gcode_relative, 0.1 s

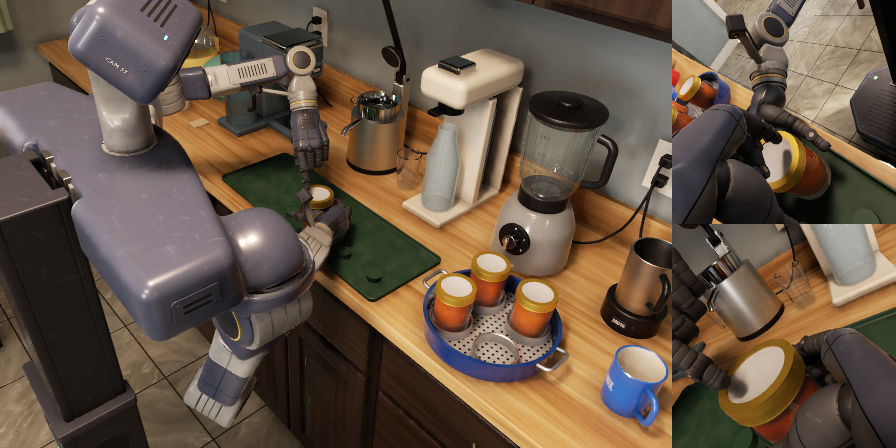R 482 191 70, 20 91 -36, 98 -22 1, 88, tips 15 -5 125, 21 99 125, 4 98 125, -12 99 122, -27 96 107. L 480 239 147, 0 0 -100, 44 90 0, 60, tips 15 5 125, 15 -98 126, 6 -43 74, -10 -40 66, -22 -40 59. Base. Camera -192 -668 841, 52 61 -60, 77 -64 2

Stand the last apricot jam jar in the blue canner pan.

T1 G91 G1 X0.1 Y-0.2 Z3.4 A-3.2 B0.9 C0.0 S88.5
T2 G91 G1 X0.2 Y15.8 Z0.7 A-0.1 B0.1 C4.0 S61.1
